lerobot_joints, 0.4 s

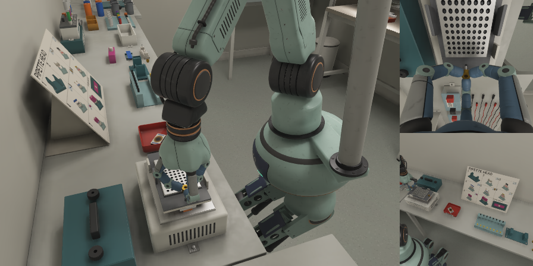R joints -43 12 110 -10 51 -111, 308 292 133, 0 0 -100, -94 35 0, 12, tips 0 -15 131, 11 7 131, -12 7 131. Torso joints 192. Base. Camera 343 715 587, -12 -80 -59, -99 15 0
{"j1.pos": -43.2, "j2.pos": 11.7, "j3.pos": 110.1, "j4.pos": -9.7, "j5.pos": 50.8, "j6.pos": -110.8, "grip.pos": 8, "thumb_x.pos": 0.0, "thumb_y.pos": -14.6, "thumb_z.pos": 131.4, "index_x.pos": 11.3, "index_y.pos": 7.4, "index_z.pos": 131.0, "middle_x.pos": -11.8, "middle_y.pos": 6.6, "middle_z.pos": 130.9, "t1.pos": 191.6, "forward.pos": 0.0, "left.pos": 0.0, "turn_left.pos": 0.0}

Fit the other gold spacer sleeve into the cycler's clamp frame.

{"j1.pos": -43.1, "j2.pos": 11.8, "j3.pos": 110.4, "j4.pos": -9.6, "j5.pos": 50.1, "j6.pos": -110.7, "grip.pos": 0, "thumb_x.pos": 0.0, "thumb_y.pos": -12.3, "thumb_z.pos": 130.2, "index_x.pos": 8.5, "index_y.pos": 5.2, "index_z.pos": 129.2, "middle_x.pos": -8.9, "middle_y.pos": 4.9, "middle_z.pos": 129.2, "t1.pos": 191.6, "forward.pos": 0.0, "left.pos": -0.1, "turn_left.pos": 0.0}
